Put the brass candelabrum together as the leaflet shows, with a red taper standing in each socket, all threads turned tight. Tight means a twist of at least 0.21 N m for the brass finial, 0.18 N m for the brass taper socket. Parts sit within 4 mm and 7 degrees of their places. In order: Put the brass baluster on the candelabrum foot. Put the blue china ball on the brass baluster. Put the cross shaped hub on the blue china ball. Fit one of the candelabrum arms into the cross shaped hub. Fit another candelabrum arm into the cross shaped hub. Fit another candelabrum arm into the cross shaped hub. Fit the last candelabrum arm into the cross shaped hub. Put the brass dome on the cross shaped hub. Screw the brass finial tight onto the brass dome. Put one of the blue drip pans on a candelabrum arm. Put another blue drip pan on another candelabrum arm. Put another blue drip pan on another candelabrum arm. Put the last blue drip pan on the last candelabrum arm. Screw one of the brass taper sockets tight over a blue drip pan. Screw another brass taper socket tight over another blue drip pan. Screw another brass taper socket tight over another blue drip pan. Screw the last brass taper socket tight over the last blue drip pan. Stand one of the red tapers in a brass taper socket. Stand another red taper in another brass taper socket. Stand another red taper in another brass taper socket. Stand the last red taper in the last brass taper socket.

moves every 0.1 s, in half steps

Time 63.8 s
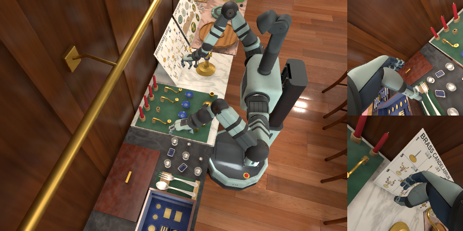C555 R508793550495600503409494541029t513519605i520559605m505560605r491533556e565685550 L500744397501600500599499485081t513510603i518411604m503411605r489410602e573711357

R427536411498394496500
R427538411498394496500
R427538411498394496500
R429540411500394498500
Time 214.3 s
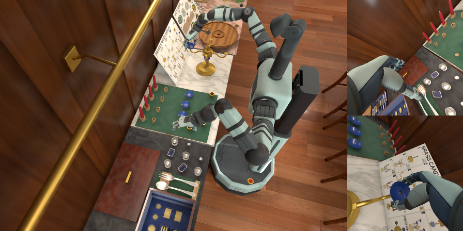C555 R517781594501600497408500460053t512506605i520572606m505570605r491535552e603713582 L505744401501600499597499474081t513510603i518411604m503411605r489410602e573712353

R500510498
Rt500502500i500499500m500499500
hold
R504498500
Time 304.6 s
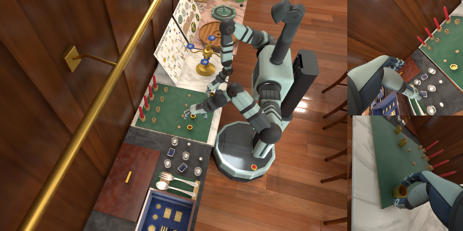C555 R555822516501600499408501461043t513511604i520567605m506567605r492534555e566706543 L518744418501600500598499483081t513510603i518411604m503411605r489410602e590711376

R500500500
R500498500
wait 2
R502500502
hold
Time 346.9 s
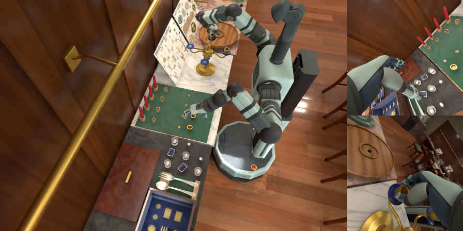C555 R557778618501600501595498530015t524528602i519554605m505556605r492536547e574695560 L518744419501600499598499483081t513510603i518411604m503411605r489410602e590711376

R500498498500500500500t493498501i501501500m501500500
Rt488493502i501503501m500502501
Rt489494501i501503500m500502500
Rt493497500i500502500
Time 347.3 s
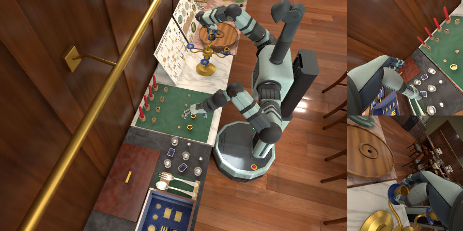C555 R556778618502600501595498531027t514520604i521558606m505560606r492536547e574695560 L518744418501600500598499483081t513510603i518411604m503411605r489410602e590711376

Rt495498500m500500499
Rt496495500i499504500m500504500
Rt498493500i499508500m500508500r500499504
Rt501493500i499509500m500509500r500497505
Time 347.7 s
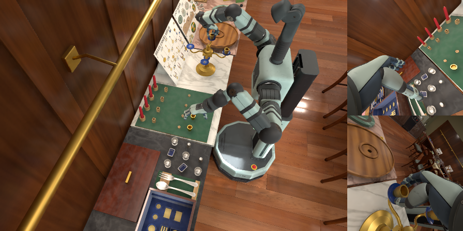C555 R556778617502600501595498531038t511515604i520564606m505566605r492536549e574695560 L518744418501600500598499483081t513510603i518411604m503411605r489410602e590711376

Ri500504500m500504500r500498506
Rm501500500r500499504
Rm500498500r500500503
hold
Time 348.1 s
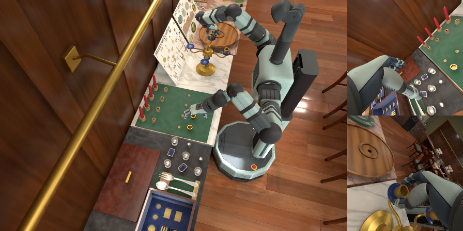C555 R556778617501600501595498531043t512512604i520567606m505567605r492534554e574695560 L518744418501600500598499483081t513510603i518411604m503411605r489410602e590711376

Rm500499500r500500501e502502510
Re504502520
Rt500501500e504504524
Re502508524
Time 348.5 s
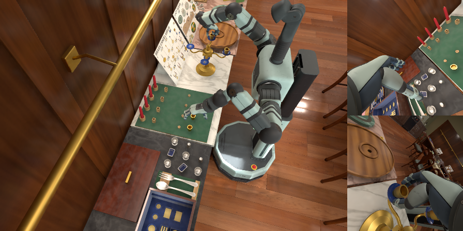C555 R556777617501600501595499531043t512512604i520567606m505567605r492534555e575695563 L518744418501600500598499483081t513510603i518411604m503411605r489410602e590711376

Re502510524
R504502500498500500500e502512524
Re500512524
R502496500e500514522
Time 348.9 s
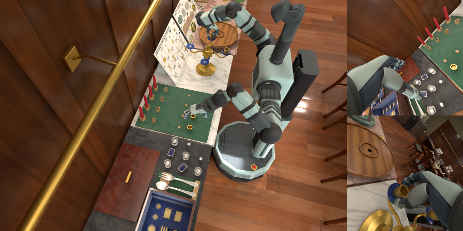C555 R556777617501600500595499531042t512512605i520567606m505567605r492534555e576696569 L518744418501600500598499483081t513510603i518411604m503411605r489410602e590711376

R502482500
R502466498500498500500
R498440486500492500500
R494426468500480500500
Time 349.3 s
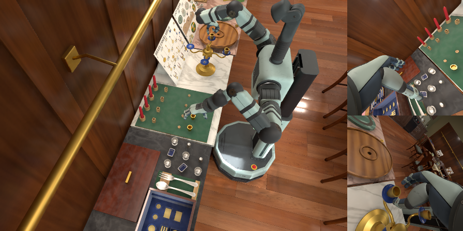C555 R556768616501600500594499535042t512512605i520567606m505567605r492534555e577694566 L518744418501600499598499483081t513510603i518411604m503411605r489410602e590711376

R485436430500454500500
R477458398500432500500
R473482382500420500500
R471502376500416500500
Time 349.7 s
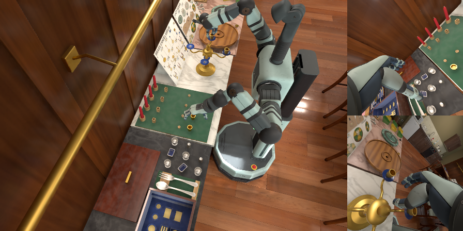C555 R550761593501600501563498577042t512512605i520567606m505567605r492534555e587681552 L518744418501600500598499483081t513510603i518411604m503411605r489410602e590711376

R469516376500416500500
R469526378498418500500
R469532380498418500500
R471534382498418502500e514494470
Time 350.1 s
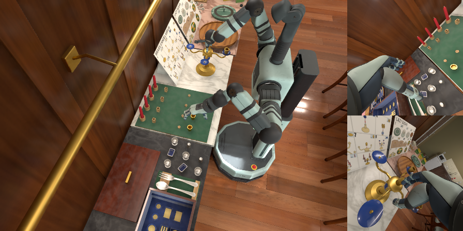C555 R543767565501600502505498600042t512512605i520567606m505567605r492534555e595676541 L518744418501600500598499483081t513510603i518411604m503411605r489410602e590711376

R471538380498420502500e500502482
R471540382498420500500e486510486
R471544384498420500500e472516492
R471546384498420500500e468522488
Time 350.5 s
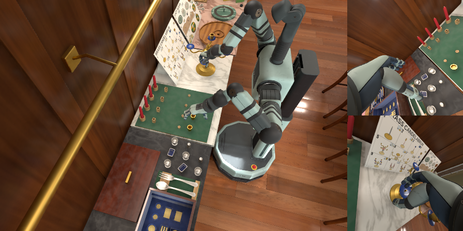C555 R537777539501600501446500584042t512512605i520567606m505567605r492534555e593677538 L518744418501600500598499483081t513510603i518411604m503411605r489410602e590711376

R471548384498422500500e458530490
R473548384498422502500e456534486
R473550386498422502500e458536478
R473552388500422500500e450548488
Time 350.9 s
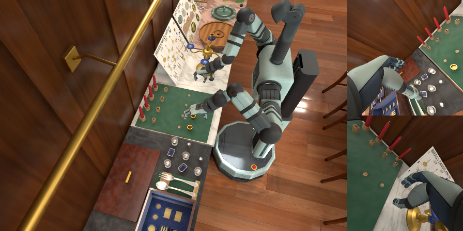C555 R531788512501600500408501539042t512512605i520567606m505567605r492534555e584684534 L518744418501600500598499483081t513510603i518411604m503411605r489410602e590711376

R471556388500424500500e444556494
R471558390498424500500e440564502
R471560390498424500500e438574506
R471562396498428500500e442582504
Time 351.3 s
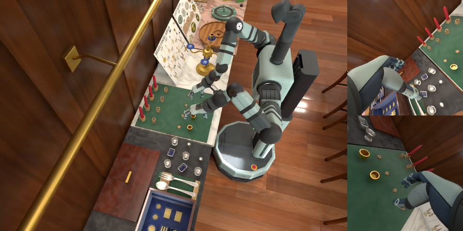C555 R526801487501600500402501482042t512512605i520567606m505567605r492534555e572697533 L518744418501600500598499483081t513510603i518411604m503411605r489410602e590711376

R473564404500432502500e446590504
R477562416500440502500e454592504
R486552442500458500500e466580504
R492538470500476500500e478560506
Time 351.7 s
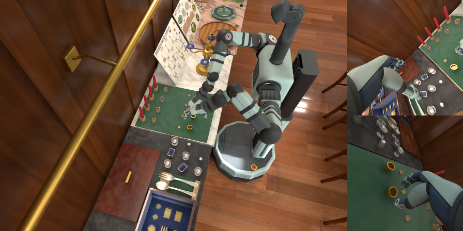C555 R522812470501600500415501447042t512512605i520567606m505567605r492534555e562716534 L518745418501600500598499483081t513510603i518411604m503411605r489410602e590711376

R498520490498490500500
R500506500
hold
hold
hold
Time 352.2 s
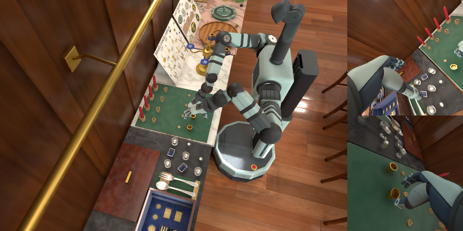C555 R521814469501600499417500445042t512512605i520567606m505567605r492534555e561719535 L518744418501600500598499483081t513510603i518411604m503411605r489410602e590711376

hold
hold
R502498504
hold
hold
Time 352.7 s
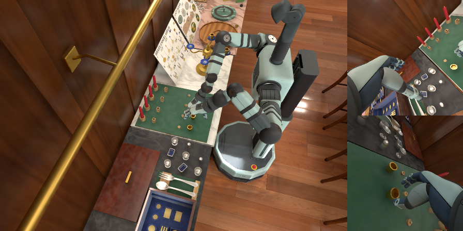C555 R521814470501600499417500445042t512512605i520567606m505567605r492534555e561719535 L518744418501600500598499483081t513510603i518411604m503411605r489410602e590711376

R502502502
R502518502
R504534500
R504536500e492534496
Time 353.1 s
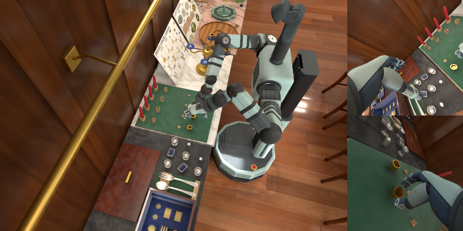C555 R521819470501600499417500445042t512512605i520567606m505567605r492534555e560722534 L518744418501600500598499483081t513510603i518411604m503411605r489410602e590711376

R502528502e492534506
R502514504e496518504
Re498508498
R502498500500498502500
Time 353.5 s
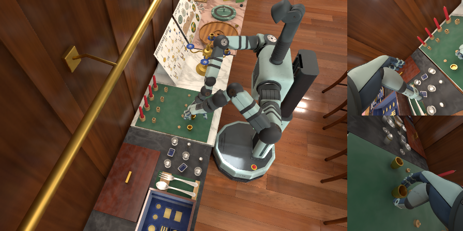C555 R521822470501600499417500445042t512512605i520567606m505567605r492534555e559726535 L518744418501600500598499483081t513510603i518411604m503411605r489410602e590711376

hold
R502498502500500500500
Rt500502500i500498500m500498500
R502500502t500505500i500495500m500495500
R502502500i500495500m500495500
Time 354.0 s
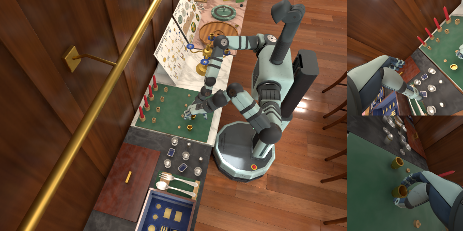C555 R521822470501600499417500445036t512515605i520564606m505563605r492534555e559726535 L518744418501600500598499483081t513510603i518411604m503411605r489410602e590711376

R502502500t500505500i500494500m500495500
Rt500504500i500494500m500495500
Rt500504500i500494500m500495500
Rt500504500i500494500m500495500
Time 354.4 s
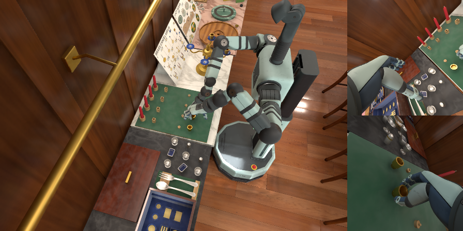C555 R521823469501600499417500445027t512519605i520558606m505558606r492534555e559727534 L518744418501600500598499483081t513510603i518411604m503411605r489410602e590711376

Rt500501500i500498500m500499500
Rt501505499i499497499m500498499
Rt501510498i499495498m500496498r500500498
Rt501513497i499494498m500495498
Rt501512497r500500497
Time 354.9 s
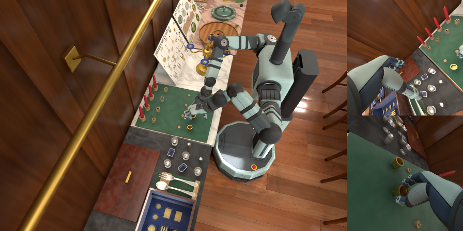C555 R521823470501600499417500445025t512520605i520556605m505557605r492534554e559727534 L518744418501600500598499483081t513510603i518411604m503411605r489410602e590711376

Rt501512497i499493498m500494498
Rr500500498
Rr500500498
hold
Rr500500498
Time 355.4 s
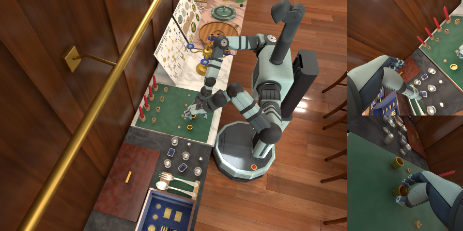C555 R521823470501600499417500445024t512520604i520556605m506557605r492534550e559727534 L518744418501600500598499483081t513510603i518411604m503411605r489410602e590711376

hold
R504496500r500501498
hold
hold
hold
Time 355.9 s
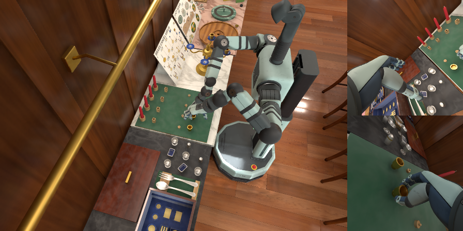C555 R521822469501600499417500445024t512520604i520556605m506557605r492535548e559727534 L518744418501600500598499483081t513510603i518411604m503411605r489410602e590711376

R502484502r500501499
R502464508500496500500
R500438530500482500500
R502420554500464500500
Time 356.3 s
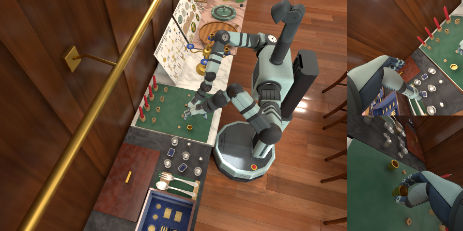C555 R521813473500600500422500437024t512520604i520556605m506557605r492536547e560720539 L518745418501600500598499483081t513510603i518411604m503411605r489410602e590711376

R501418580498446500500
R501426598498436498500
R501434608500434498500
R501440612500434500500
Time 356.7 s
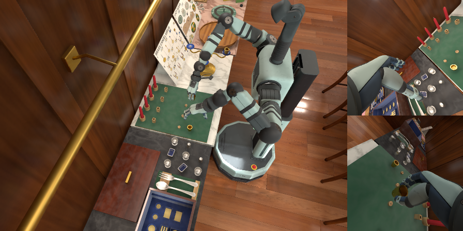C555 R520798495501600500459500409024t512520604i520556605m506557605r492536547e566708560 L518744418501600499598499483081t513510603i518411604m503411605r489410602e590711376

R501444614500438500500e531484574
R501448616500442500500
R501452618500446498500
R501456620500452498500
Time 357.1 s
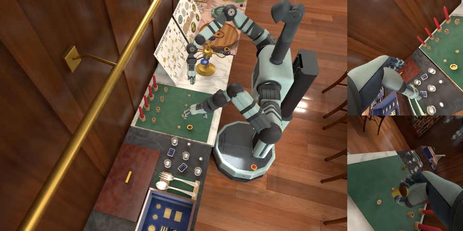C555 R520787520500600500500500400024t512520604i520556605m506557605r492536547e572704574 L518744418501600500598499483081t513510603i518411604m503411605r489410602e590711376

R501458622500460500500
R501460624500468500500
R501462624502478498500
R501466624502486498500
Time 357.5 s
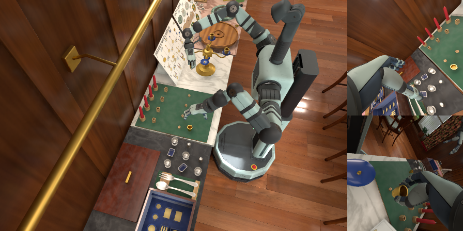C555 R519779546500600500521500402024t512520604i520556605m506557605r492536547e577703580 L518744418501600500598499483081t513510603i518411604m503411605r489410602e590711376

R501468622500492500500
R501470622
R501474624
R503478624
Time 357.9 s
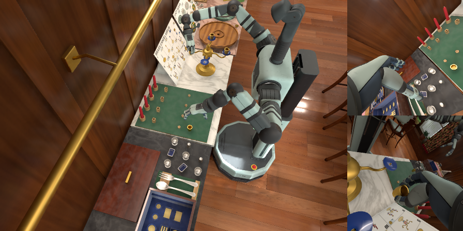C555 R518772573500600500523500403024t512520604i520556605m505557605r492536547e580705587 L518744418501600500598499483081t513510603i518411604m503411605r489410602e590712376

R503484616
R501492604
R501504574
R502514544
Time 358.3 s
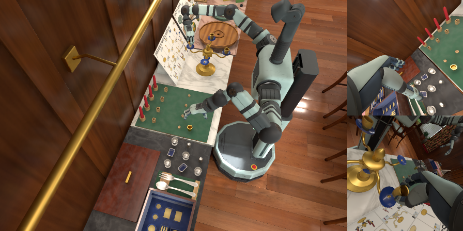C555 R517772593500600500523500403024t512520604i520556605m505557605r492536547e578714591 L518744419501600499598499483081t513510603i518411604m503411605r489410602e590712376

R504510518
R504502504
hold
hold
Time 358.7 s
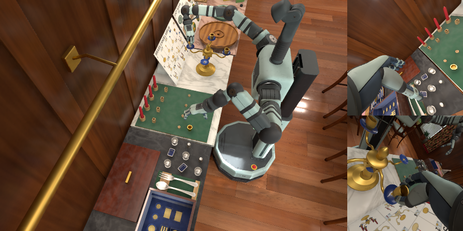C555 R517773594500600500523500403024t512520604i520556605m505557605r492536547e578717592 L518744418501600500598499483081t513510603i518411604m503411605r489410602e590712376

hold
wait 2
R502498498
hold
R504498498
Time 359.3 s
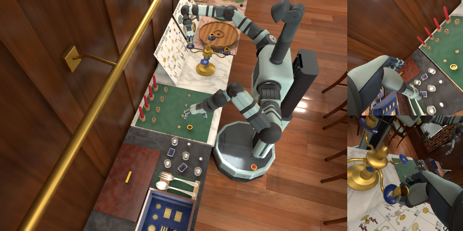C555 R517773594500600500523500403024t512520604i520556605m505557605r492536547e578717592 L518744418501600499598499483081t513510603i518411604m503411605r489410602e590711376

hold
hold
R504506500
R506510500498500502500
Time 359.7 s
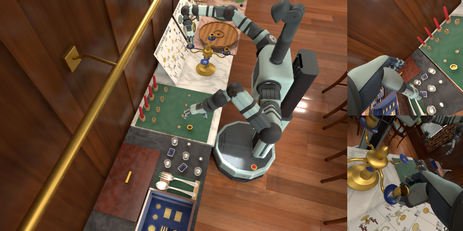C555 R517774594500600500523500403024t512520604i520556605m505557605r492536547e578717592 L518744418501600499598499483081t513510603i518411604m503411605r489410602e590711376

R506512500
R506512500
R504514500498500500500
R504510500
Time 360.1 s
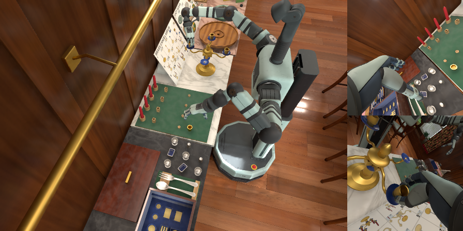C555 R518777594500600498523499403024t512520604i520556605m505557605r492536547e578718593 L518744418501600499598499483081t513510603i518411604m503411605r489410602e590711376

R504506500
hold
hold
hold
hold
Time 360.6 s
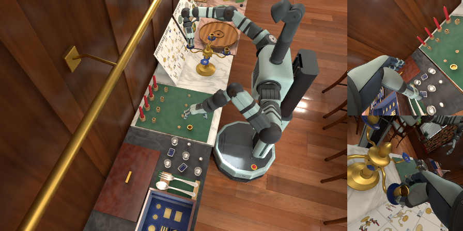C555 R517778594500600498523499403024t512520604i520556605m505557605r492536547e578718593 L518744418501600499598499483081t513510603i518411604m503411605r489410602e590712376

R504498498500526500500t503515496m500493498
R504498498500556500500t504522493i498490497m499490496
R506498498500580500500t504524492i498489497
R506498498500596500500m500490496
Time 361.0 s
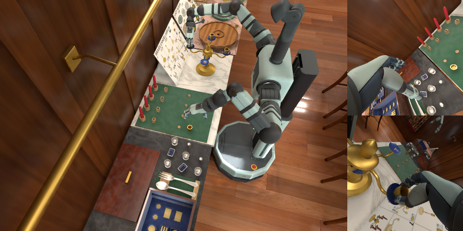C555 R517778594499600499477499403023t512521604i520555605m504556605r492536547e587711598 L518744418501600499598499483081t513510603i518411604m503411605r489410602e590712376

R504498498500604500500e586464539
R504498498500606500500
R504498498500606500500
R504498496500606500500
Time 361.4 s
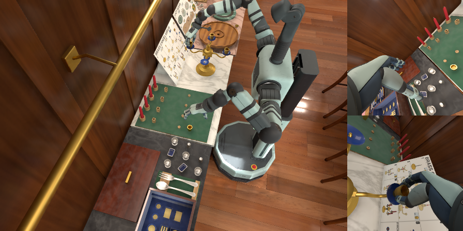C555 R517777594498600500414499449023t512521604i520556605m505557605r492536547e604704605 L518744419501600499598499483081t513510603i518411604m503411605r489410602e590712376

R504498496500604500500
R504498496500604500500e500478486
R504500496500606498500t505522493m499488495
R504500498500606498500
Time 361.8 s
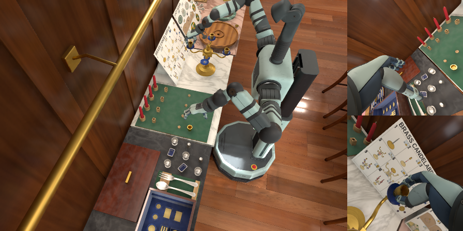C555 R517777594499600500403499525023t512522604i521556605m505557605r492536547e606699602 L518744419501600499598499483081t513510603i518411604m503411605r489410602e590711376

R502498498502606500500
R502498498502606500500t504521493i498487496m500488496
R502498498502606500500
R502500498500606498500
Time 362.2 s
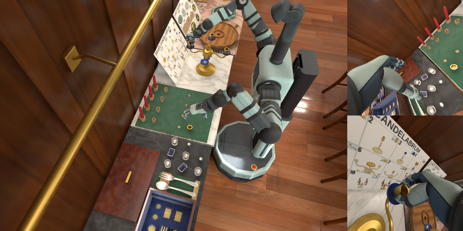C555 R517778594500600502449498586023t514522604i521557605m504557605r492536547e588693585 L518744418501600499598499483081t513510603i518411604m503411605r489410602e590711376

R502500500500606498500e407522393
R504500500500606500500e413530377
R504500500502600500500e421546379
R504498502502594500500t500521493e427572393
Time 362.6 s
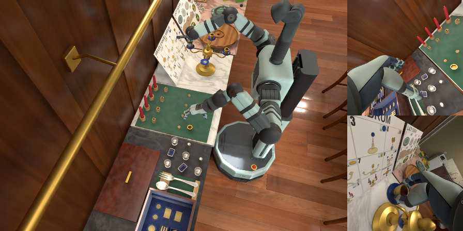C555 R517778594502600502524498597022t515521604i521556605m505556605r492536547e571700561 L518745418501600500598499483081t513510603i518411604m503411605r489410602e590711376

R504498502500582500500e439588414
R504500500498570502500e450598438
R502500500498562502500e462594458
R500500500498566502500e474580484
